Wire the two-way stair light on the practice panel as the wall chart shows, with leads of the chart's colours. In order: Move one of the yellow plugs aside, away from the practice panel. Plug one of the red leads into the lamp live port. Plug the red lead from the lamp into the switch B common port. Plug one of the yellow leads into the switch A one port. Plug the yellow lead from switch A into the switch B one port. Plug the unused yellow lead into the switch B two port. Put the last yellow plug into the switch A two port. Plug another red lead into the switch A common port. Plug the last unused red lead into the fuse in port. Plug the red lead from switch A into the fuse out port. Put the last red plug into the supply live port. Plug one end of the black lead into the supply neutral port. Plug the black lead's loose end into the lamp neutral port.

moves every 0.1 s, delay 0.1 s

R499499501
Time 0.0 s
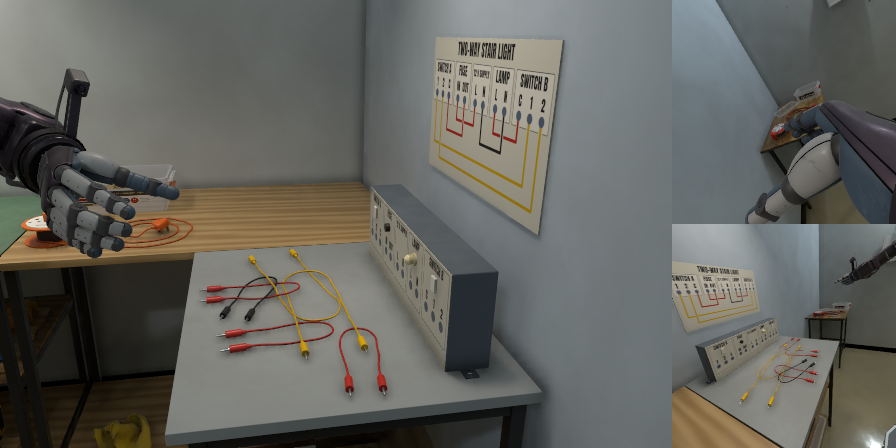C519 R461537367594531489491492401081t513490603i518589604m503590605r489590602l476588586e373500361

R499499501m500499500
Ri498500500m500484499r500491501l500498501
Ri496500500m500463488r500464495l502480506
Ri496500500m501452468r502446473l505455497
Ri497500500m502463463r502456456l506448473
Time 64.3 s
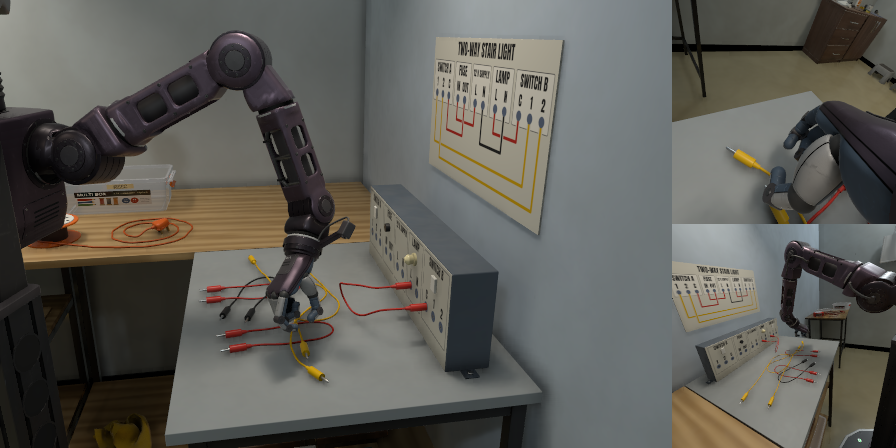C519 R489614446528593476429503429013t514522590i514557591m505537562r492534556l482533549e463513483

R497508498499504501500
hold
hold
hold
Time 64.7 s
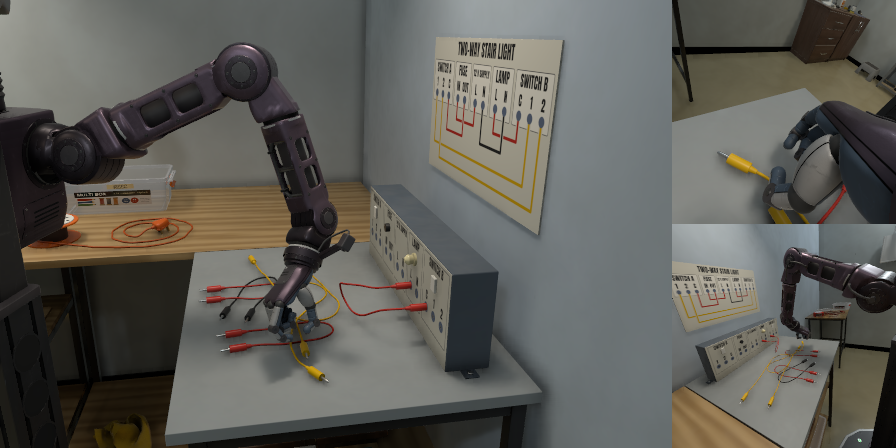C519 R487617445525593473426500433013t514522590i514557591m505537562r492534556l482533549e465517482

R501502499
R503506496
R506511493
R508515491499500499500
R509519490
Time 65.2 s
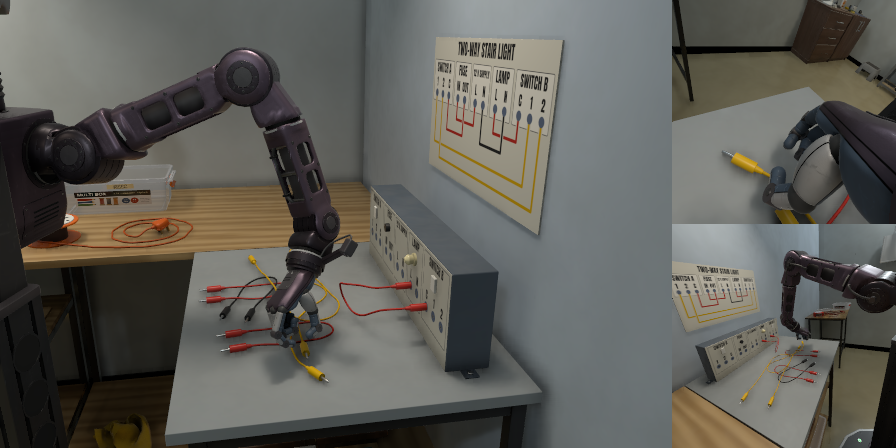C519 R489619444525593473426500433013t514522590i514557591m505537562r492534556l482533549e467520481

R509520490
R506517493
R503512496t500504500i500495500l501499501
R501507499
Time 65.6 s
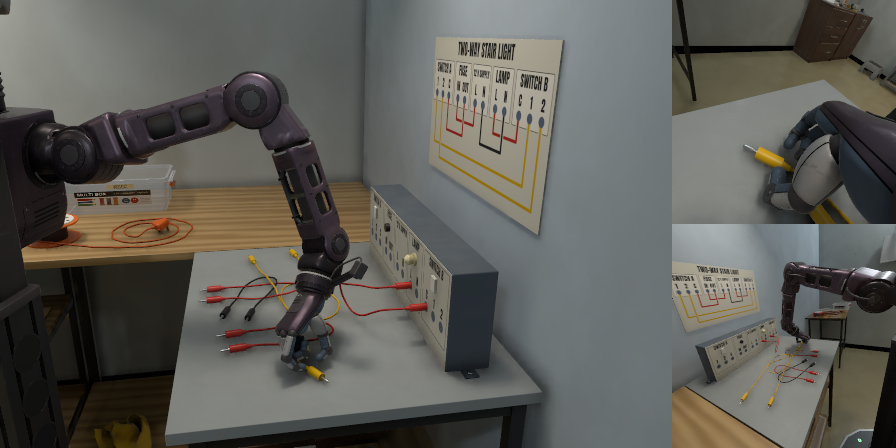C519 R493627440525593472425500433013t514522590i514557591m505537562r492534556l482533549e470528479

R500504500
Rt501502500i501495500
Rt501502500i501495500
Ri500495500
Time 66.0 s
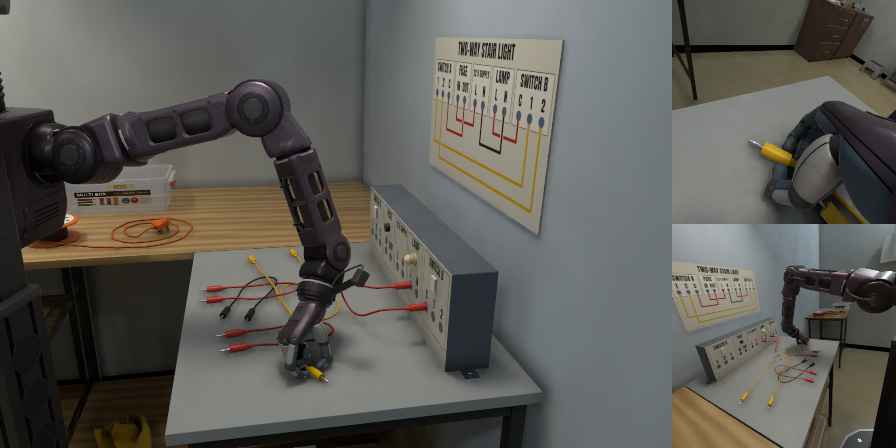C519 R493629439525593472426500433006t514526590i515551592m505537562r492534556l482532550e470530478

Rt500497500i501495500
Rt500504498i501495497m500500499r500500499l500500499
Rt501511495i502490493m500500497r500500497l500500498
R499498500t502518491i503487490
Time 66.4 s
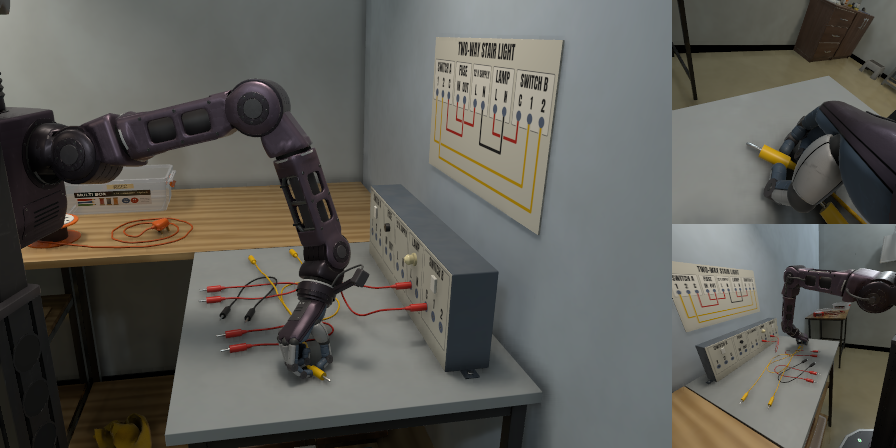C519 R493629439525593472426500433005t515525590i516547592m505537562r492534556l482532550e470530478

R499495500m500500497l501500498
R499491501t502517491i503485491m500500497r500500498l501501498
R499487501r500500498
R499484501m500500497r500500498l500500498
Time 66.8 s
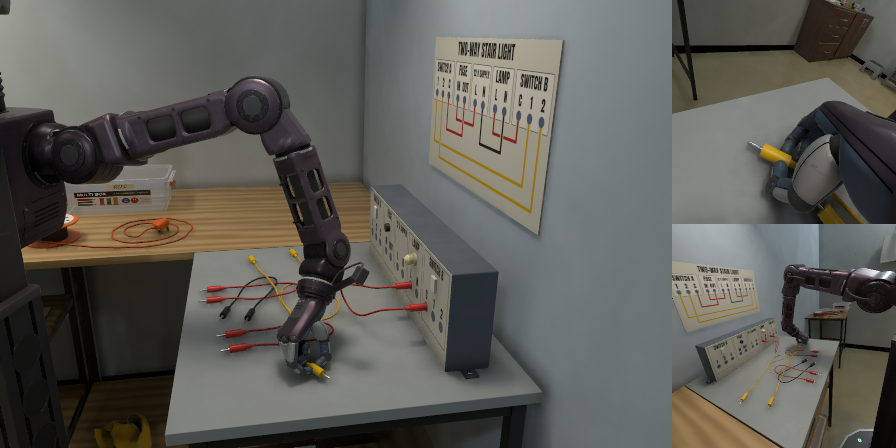C519 R493628439525593472426500433002t515528589i516547591m505537558r492534553l483533548e470529479

R499484501i503485490r500500498l500500498
R499485501
R499488500m500500498r500500498l500500498
R499493500
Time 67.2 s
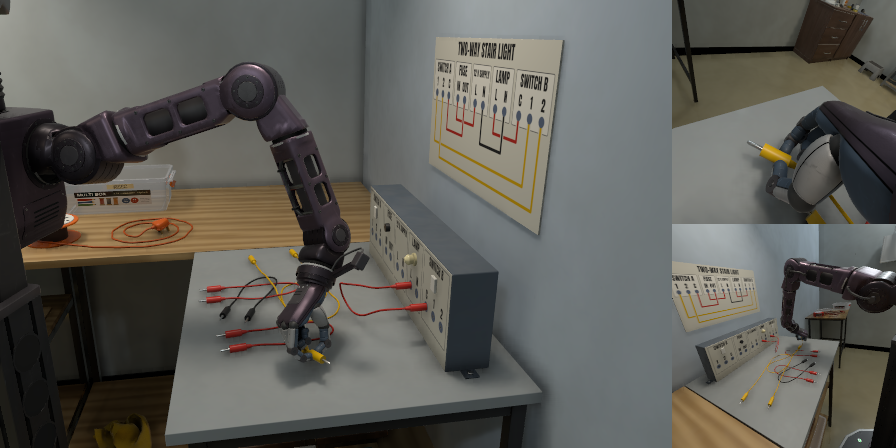C519 R493621439526593472426500433002t515528590i516547592m505537555r492534550l482533545e468523479

hold
Rm500501499r500501498l500501499
hold
hold
R499496501
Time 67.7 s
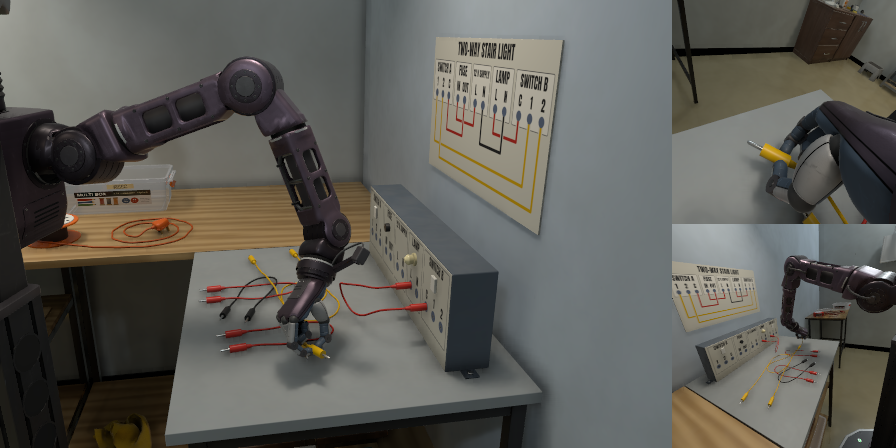C519 R493620439525593472426500433002t515528590i516547592m505538553r492534548l482534543e468522479

R499492502
R500486506500499500500r500501499l500501499
R500481512501498499500
R501474521502496498500
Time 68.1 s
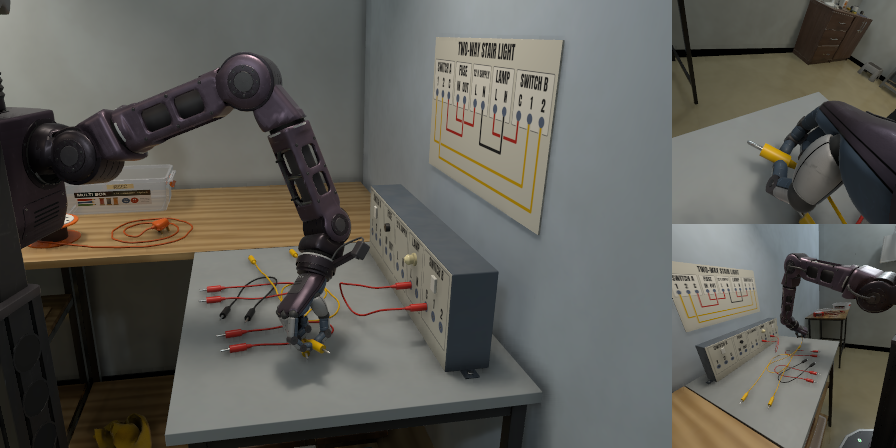C519 R493617440526593472426500433002t515528590i516547592m505538553r492535547l482534543e467520480

R501470530503494498500
R501470540503491498500
R502472547504489497500
R503475552505488496500
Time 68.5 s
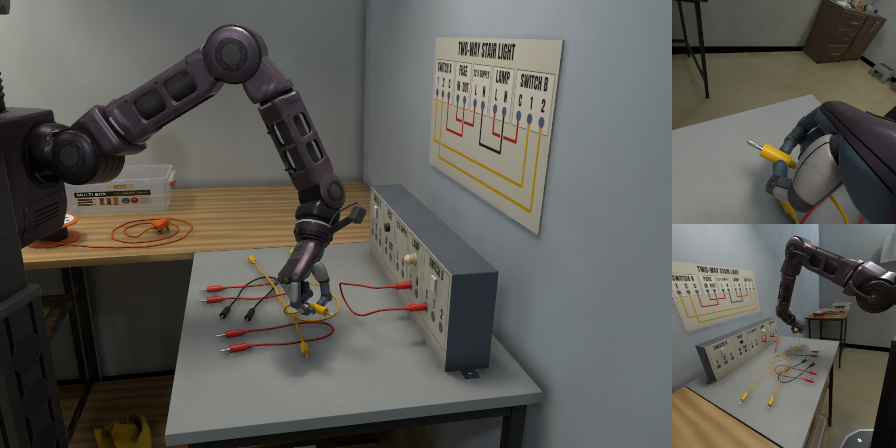C519 R494606452530593478432505427002t515528590i516547592m505538553r492535547l482535542e461509484

R503479554506488497500
R503483556506488497500
R504488556506488497500
R504491557506487497500e498497500
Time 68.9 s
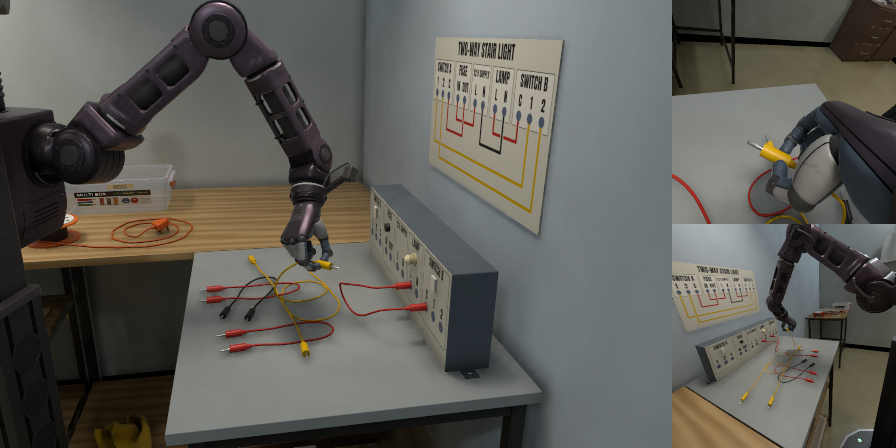C519 R496597474537592491446514417002t515528590i516547592m505538553r492535547l482535542e454500490

R504494558507487498500e505504488
R504496559508487498500e511511485
R504498559507487498500e511513497
R504501558507487498500
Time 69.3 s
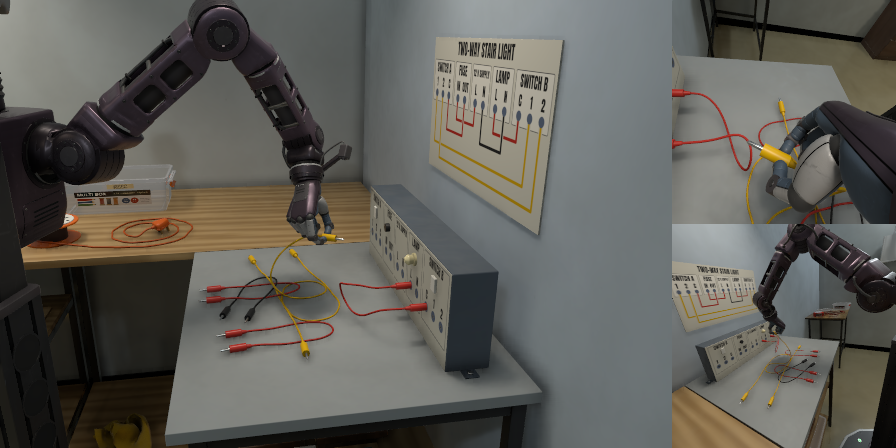C519 R497594499541591506462523410002t515528590i516547592m505538553r492535547l482535542e455501488

R503504559507487499500
R503507558507486499500
R504511556507487499500
R504516555507487499500
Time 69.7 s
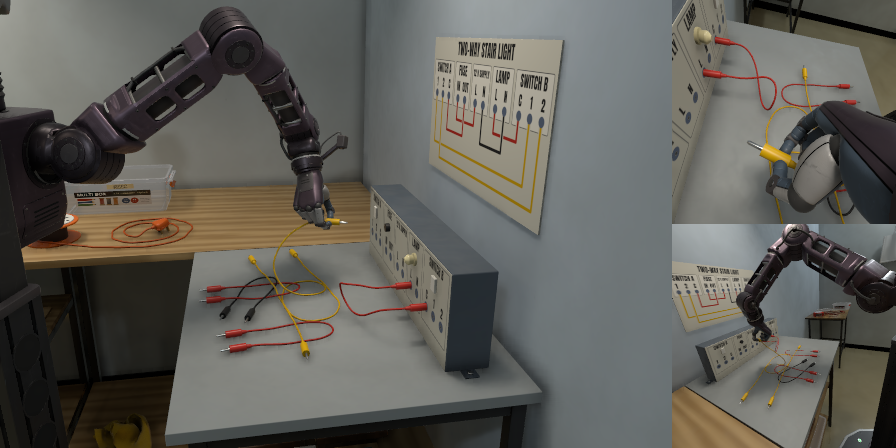C519 R499595523540589522480532407002t515528590i516547592m505538553r492535547l482535542e458506494

R504519553507487500500
R504522549507488500500
R506523544507489500500
R508522535506489500500
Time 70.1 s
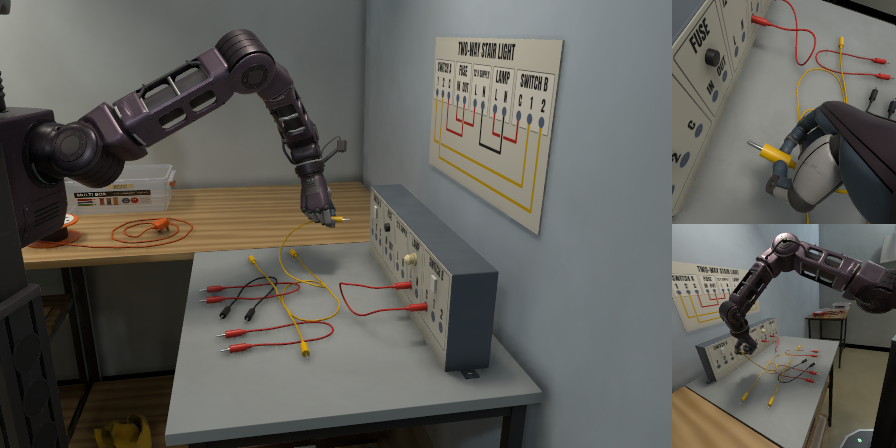C519 R500603546535586536496540408002t515528590i516547592m505538553r492535547l482535542e461515505

R511520526505490501500
R513517515505492501500
R514514508504494500500
R512510504503495500500
